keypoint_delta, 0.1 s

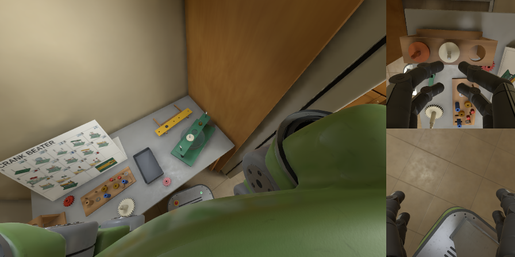R 314 1095 -166, 37 88 -29, -49 -8 -87, 126, tips 18 -74 147, 18 74 147, -18 74 147, -18 -74 147. L -641 615 -139, 0 100 1, -58 -1 82, 20, tips 19 18 147, 18 -18 146, -18 -17 146, -18 18 146. Base. Head -20 60. Camera 1661, 0 87 50, 100 0 0

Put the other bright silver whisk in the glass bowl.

R500500501500500499500499499i500500500m500500500r500500500 L500512495503500495497499502t500499500i500499500m500500500r500499500 B500500500
